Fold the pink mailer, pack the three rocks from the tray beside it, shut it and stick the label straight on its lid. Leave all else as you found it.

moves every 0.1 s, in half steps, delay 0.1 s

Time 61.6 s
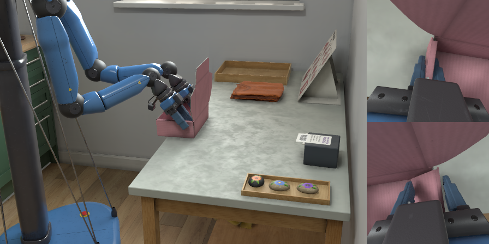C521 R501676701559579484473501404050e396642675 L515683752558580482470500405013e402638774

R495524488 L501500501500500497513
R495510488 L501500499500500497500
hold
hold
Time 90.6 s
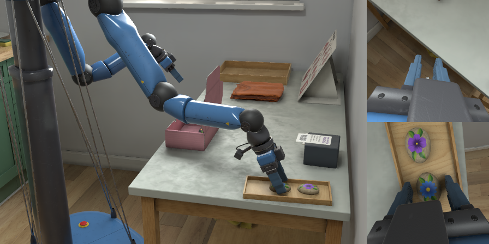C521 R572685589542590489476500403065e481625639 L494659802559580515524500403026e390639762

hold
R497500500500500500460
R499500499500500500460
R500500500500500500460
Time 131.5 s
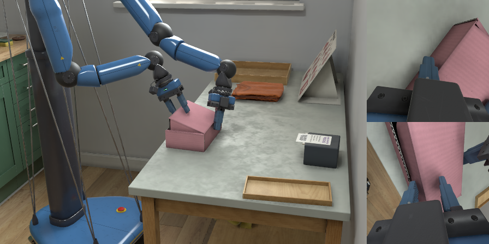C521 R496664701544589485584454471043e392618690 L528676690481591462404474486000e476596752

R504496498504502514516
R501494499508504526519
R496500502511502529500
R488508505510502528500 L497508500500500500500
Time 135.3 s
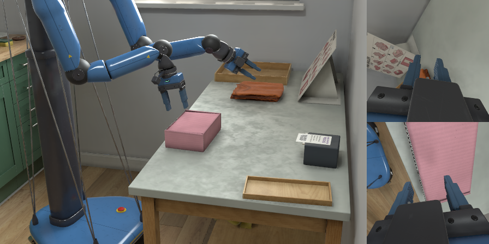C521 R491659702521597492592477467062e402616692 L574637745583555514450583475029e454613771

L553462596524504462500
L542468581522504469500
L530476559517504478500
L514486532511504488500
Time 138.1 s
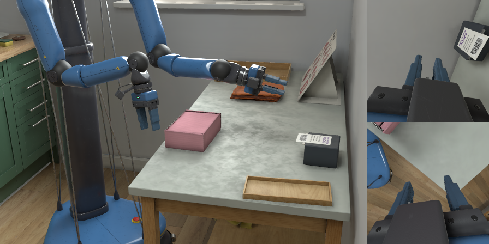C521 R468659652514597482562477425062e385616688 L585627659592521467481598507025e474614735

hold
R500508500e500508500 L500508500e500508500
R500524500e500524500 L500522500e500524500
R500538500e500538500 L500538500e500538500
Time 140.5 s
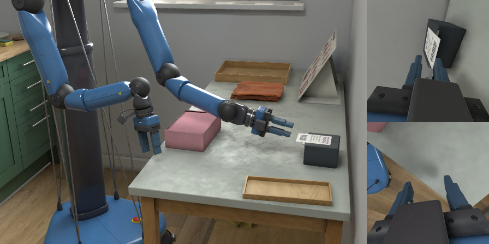C521 R468681651514597482562477425062e385638688 L592665653592521467481598508025e483631727

L522514490
L526512489
L528508490
L517504493
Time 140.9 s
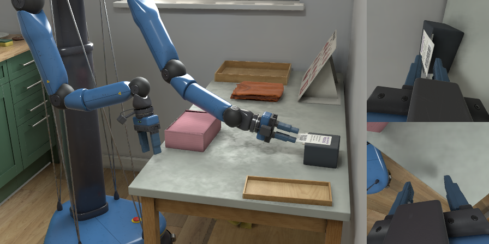C521 R468681652514597482562477425062e385638688 L597668650592521467481598507025e489626721

L504500498
hold
L499498501499500501475
hold
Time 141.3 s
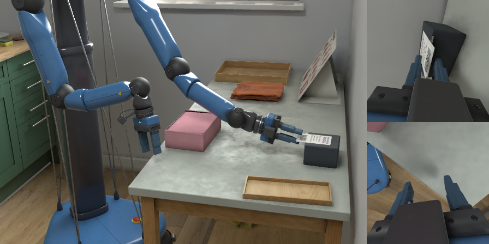C521 R468681651514597482562477425062e385638688 L599669649592521467481598507025e492624719

hold
hold
hold
hold
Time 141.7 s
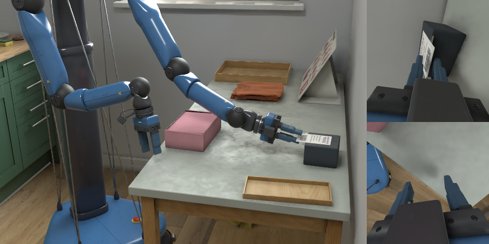C521 R468681651514597483562477425062e385638688 L599669649592521466480598507014e491624719

hold
hold
hold
hold
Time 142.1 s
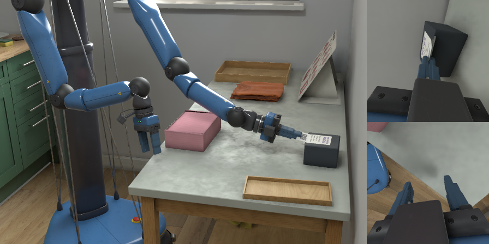C521 R468681652515597482562477425062e385638688 L599668649592520466481598507000e491624719

R488496478503522494500 L500496500501500501500
R475492456505542488500 L501484499
R469490448508552485500 L501472499
R467490444508556483500 L499470501
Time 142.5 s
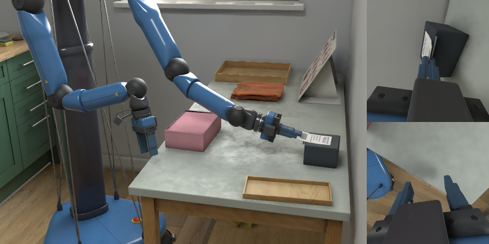C521 R465680647516597482548476415062e383639687 L599666649592521467480598507000e491625720

R465490444508556483500 L497472503
R465490444508556483500 L499472501
R466488442506556481500 L497468500
R466488445506556481500 L494462500
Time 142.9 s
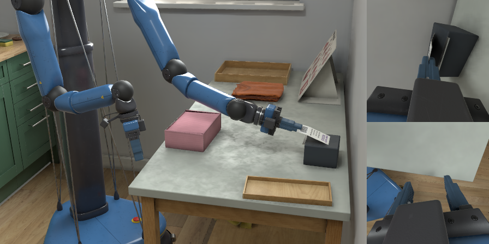C521 R457678634521596480504479402062e379640686 L599660649592521467480598507000e489627722

R465488444506556481500 L493450502
R465488444507556480500 L486440504
R465486444506556478500 L453450504497492500500
R465486444506554478500 L415468504497484500500
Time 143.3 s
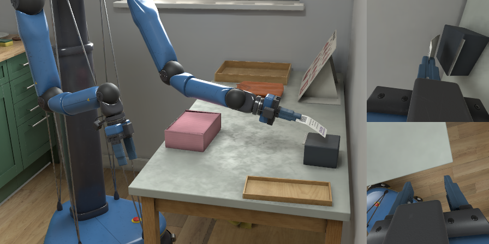C521 R450675622526593475459487410062e375640686 L597650650592521467480598507000e485629725

R466488451506548481500 L393486508499488499500
R472490459503538484500 L384496512500494494500
R485494478501522490500 L385502514
L385502517501500496500
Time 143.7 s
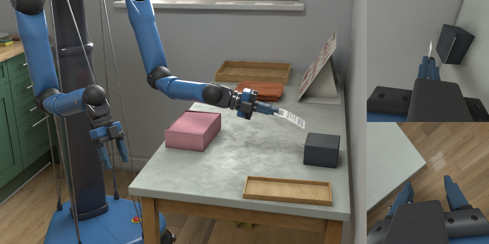C521 R442673610529591469428499430062e373640685 L575645652594520474480598505000e472636731

L383502519
L383504519500502497500
R500500500 L383504519500506497500
L385504520500510497500
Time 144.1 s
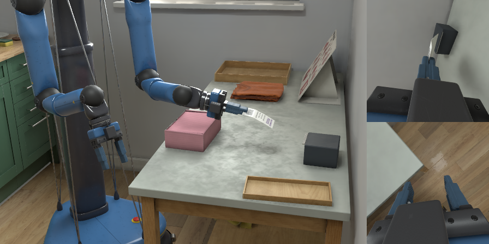C521 R442673610529590468426500433062e372640686 L549646656594519473482598505000e459640744

L385502523499512499500
L385502526500514500500
L384502527500516500500
L385500529500518500500
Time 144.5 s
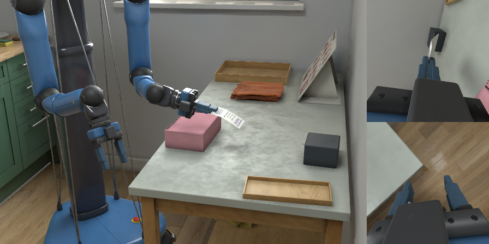C521 R442673610529590468426500432062e372640686 L523647661591519464483598507000e452641760

L387500527500522500500
L391502525500526503500
L409500526500524503500
L433498520500520500500
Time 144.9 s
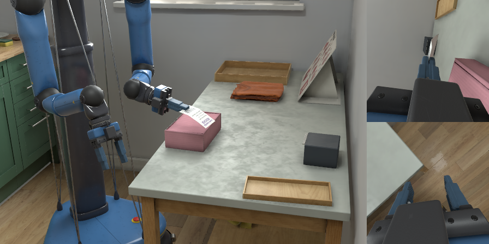C521 R442673610529590468426500432062e372640686 L498647668584520450483598511000e454639777

L464500510500512500500
L489500503
hold
hold
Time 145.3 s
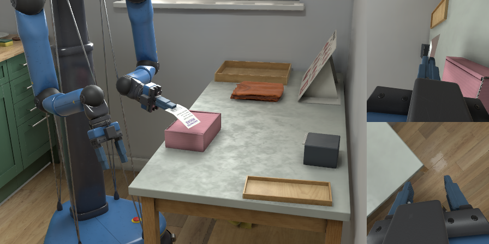C521 R442673610529590468426500432062e372640686 L489647671579521442483598513000e458637783

hold
hold
hold
hold
B499499504
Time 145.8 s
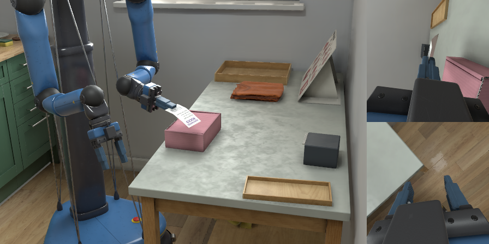C521 R442673610529590468426500432062e372640686 L489647671579521442483598512000e458637783

B496498518
R499498501 B493496535
B491494549
B489492557
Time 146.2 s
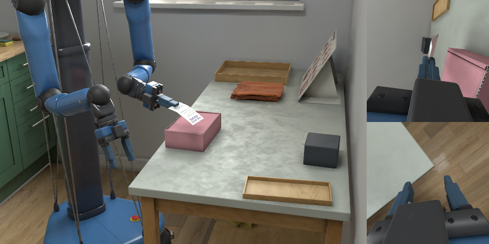C521 R450673614532590470432500427062e374640685 L492647679583521448482598511000e454637788

B488492559
B489493554
B492495542
B496497526
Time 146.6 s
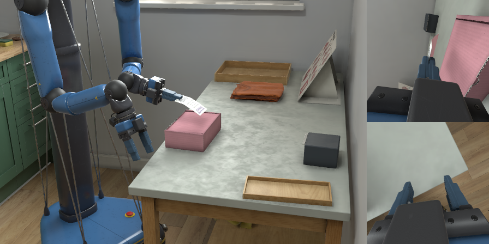C521 R465672628536590476445500416062e379640684 L495647698591521463481598508000e440637799

hold
hold
hold
hold
